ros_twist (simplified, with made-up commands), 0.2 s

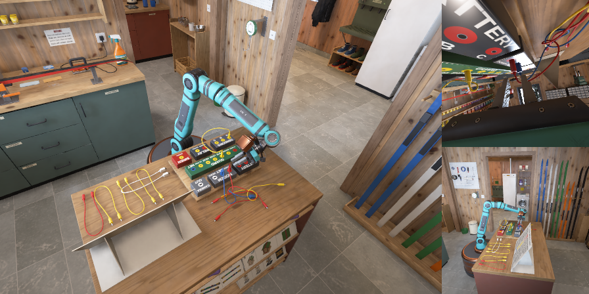R 646 231 109, 11 -87 -48, 99 12 1, 24. Base. Camera 1442 -65 979, -71 20 -67, 23 97 4

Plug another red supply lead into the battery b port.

twist: {linear: {x: 0.020, y: -0.007, z: 0.139}, angular: {x: 0.20, y: 0.06, z: 0.57}}
gripper: {position: 0.030}
cmd_vel: {linear: {x: 0.000, y: 0.000}, angular: {z: 0.00}}
